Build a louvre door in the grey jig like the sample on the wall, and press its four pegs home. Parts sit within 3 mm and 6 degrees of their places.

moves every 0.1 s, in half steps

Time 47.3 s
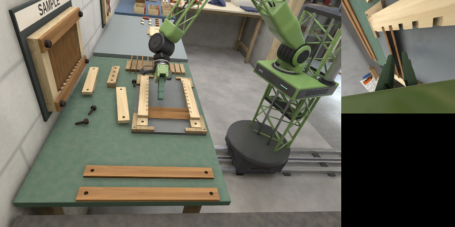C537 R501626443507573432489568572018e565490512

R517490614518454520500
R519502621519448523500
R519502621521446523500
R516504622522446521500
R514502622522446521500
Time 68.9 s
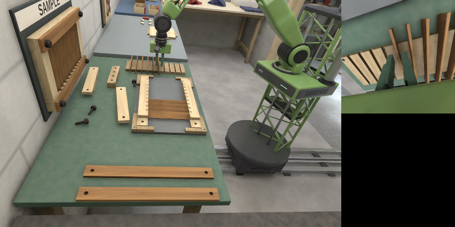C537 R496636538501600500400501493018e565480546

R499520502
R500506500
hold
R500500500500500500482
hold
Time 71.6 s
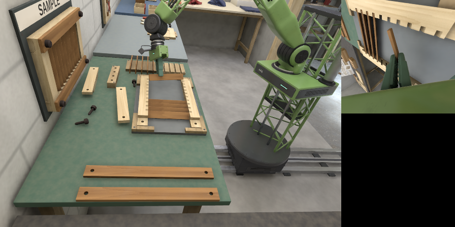C537 R499622479516581443461558572005e564484531

R500498412480550479500
R499506420482546480500
R500522440488532487500
R499536463494518493500
R500526485
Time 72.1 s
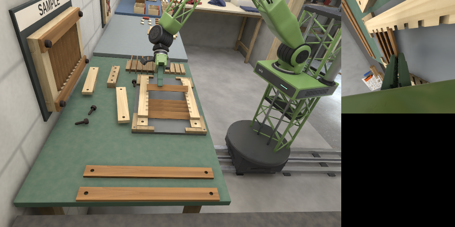C537 R499626460505571430495570571005e562488523

R500508496
hold
hold
R501508498
R503514497
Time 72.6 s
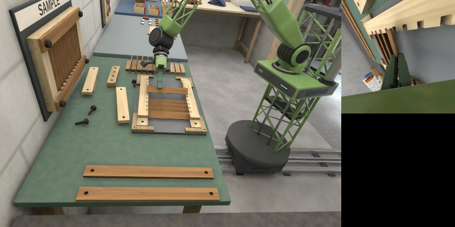C537 R499627460505571430495570571005e562489523

R503516499
R500512500
R497508501
R496506500
R497504501500500500500
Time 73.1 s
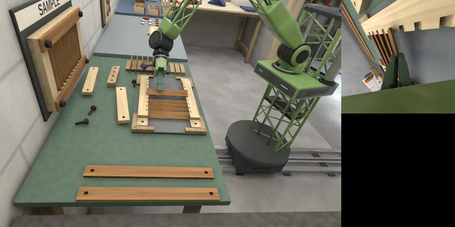C537 R499630459505571429495571570005e560491522

R500506500
R501508496
R502514490
R501518486
R500520483
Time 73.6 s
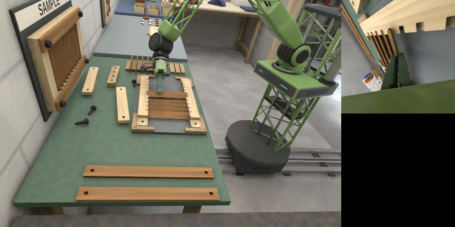C537 R499632457505570429495571570005e559493521

R500518483
R501516486
R500512489
R501510492
hold
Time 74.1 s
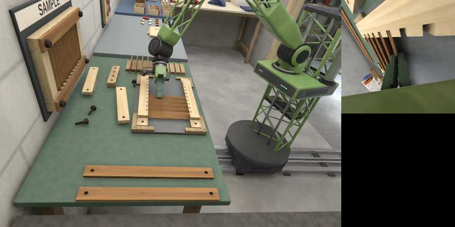C537 R499636453505571429495571570005e558495518

R500502500
hold
hold
R500502500500500500510
R500502500500500500509
hold
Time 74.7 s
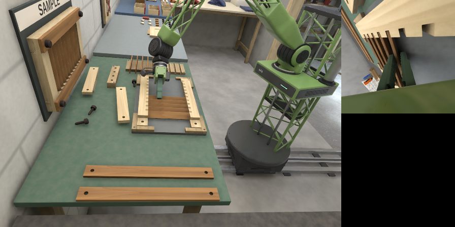C537 R499636453505570429495571570015e558496518

hold
R500488506
R498470521
R498454542503494503503
R496450565506486507500
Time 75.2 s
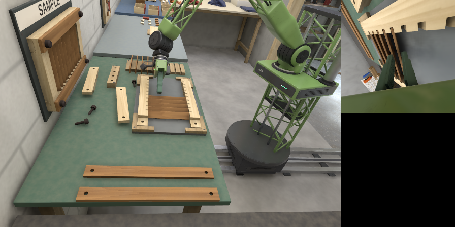C537 R499629460506572430492570571018e560491521

R493460579510472513500
R492482587517458517500
R491498589520450521500
R490500591521448523500
R489502593521448523500
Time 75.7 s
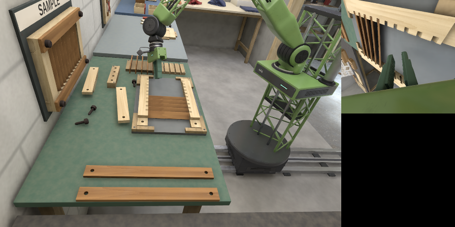C537 R497625484516584448451553569018e562486532

R489502593521448523500
R489504593522448521500
R487502594522448521500
R485500593521448523500
R485500593521448523500
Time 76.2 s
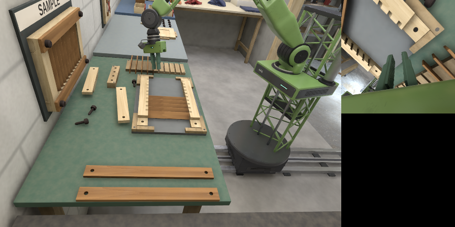C537 R493625509517595473414528544018e563484539

R483498592521448523500
R481500591521448523500
R483500588521448523500
R482498583520452521500
R486506570517460517500
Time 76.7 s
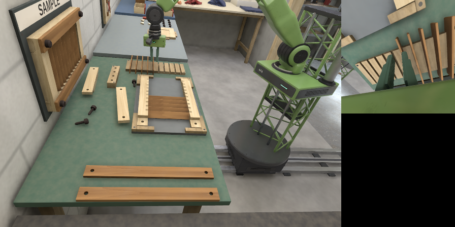C537 R489625533504600495400504503018e566479544

R489520545512474513500
R494524521506486507500
R499514508
R500502504502498501500
R500500500
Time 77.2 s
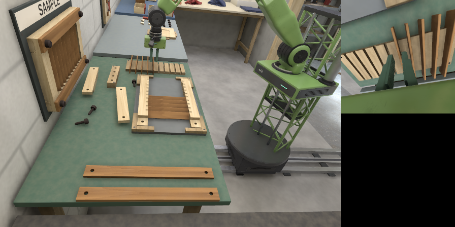C537 R488628537500600500400500493018e566480546

hold
R500512500
R500534500
R500546500
R500544500
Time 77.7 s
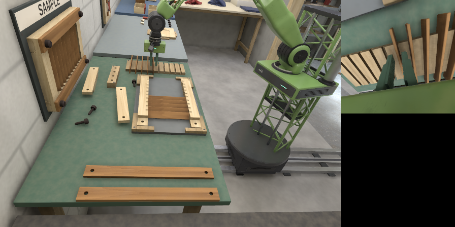C537 R488635537500600500400500493018e563483546

R500530500
R500514500
hold
R500500500500500500482
hold
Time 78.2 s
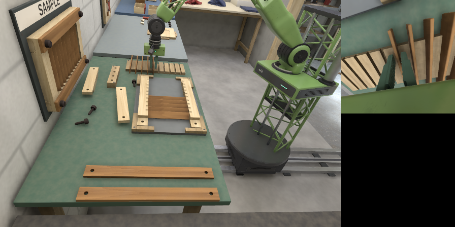C537 R488638537500600500400500493011e561485545

hold
hold
hold
hold
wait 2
R500476500
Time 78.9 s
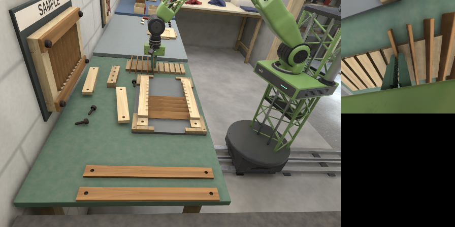C537 R488638537500600500400500493005e561486545

R501450498500502500500
R505434483495512496500
R509438461491524490500
R513462439486536482500
R517484423481546477500
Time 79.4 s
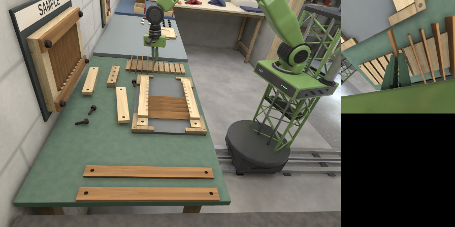C537 R490624527508599491401509514005e566479544

R515500418479552477500
R518498417479552477500
R516498416479552477500
R514498415479552477500
R514498415479552477500
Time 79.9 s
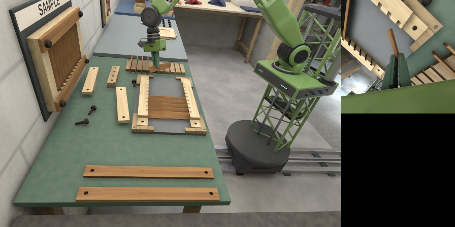C537 R494623505519592466423535554005e563483539

R514498415479552477500
R512498415479554477500
R510496416477554476500
R510494416478552479500
R509496417478552479500
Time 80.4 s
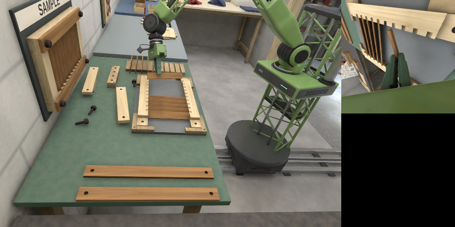C537 R497622481514580441465560572005e563485535

R507498421480550479500
R506506429482546480500
R504522446488532487500
R502534467494516493500
R500526485497506497500
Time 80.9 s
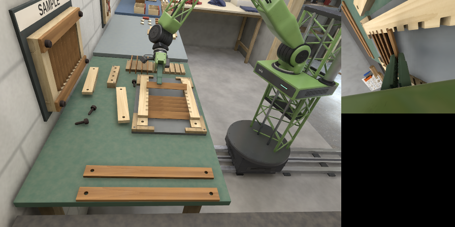C537 R498627467505571430495570571005e562488528

hold
hold
R503506499
R503514497
R503516499
